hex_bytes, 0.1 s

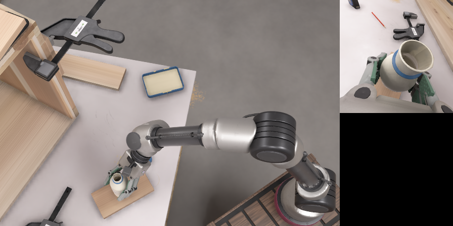R -168 1331 347, -51 71 -48, -68 1 73, 59. Camera 1439, 0 91 42, 100 0 0

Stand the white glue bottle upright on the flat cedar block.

7BD7FC84A800800800843
